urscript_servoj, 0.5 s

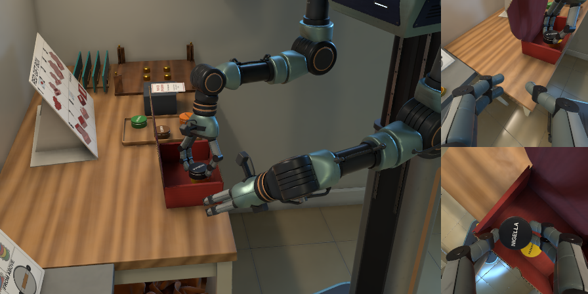R joints -7 -2 100 6 -83 62, 422 -199 81, 18 13 -98, 46 -89 -3, 43, tips 0 -30 145, 12 30 146, -12 30 146. L joints 0 -4 89 46 -72 0, 486 44 144, 29 -73 -62, -96 -23 -17, 34, tips 0 26 146, 12 -25 147, -12 -25 147. Torso joints 915. Base. Camera 922 894 834, -40 -77 -50, -89 46 0
servoj([-0.1161, -0.0299, 1.7415, 0.1021, -1.4455, 1.0867]) # right
rq_move(167) # right
set_thumb([0.000, -0.030, 0.145]) # right
set_index([0.012, 0.030, 0.146]) # right
set_middle([-0.012, 0.030, 0.146]) # right
servoj([0.0035, -0.0638, 1.5513, 0.8096, -1.2631, 0.0053]) # left
rq_move(186) # left
set_thumb([0.000, 0.026, 0.146]) # left
set_index([0.012, -0.025, 0.147]) # left
set_middle([-0.012, -0.025, 0.147]) # left
set_torso([0.915])
set_base([0.000, 0.000, 0.0000])

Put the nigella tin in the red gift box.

servoj([-0.0988, -0.0213, 1.5725, 0.1137, -1.2936, 1.0714]) # right
rq_move(197) # right
set_thumb([0.000, -0.014, 0.141]) # right
set_index([0.012, 0.017, 0.143]) # right
set_middle([-0.012, 0.017, 0.143]) # right
rq_move(185) # left
set_middle([-0.012, -0.026, 0.147]) # left
set_base([0.000, 0.000, 0.0005])
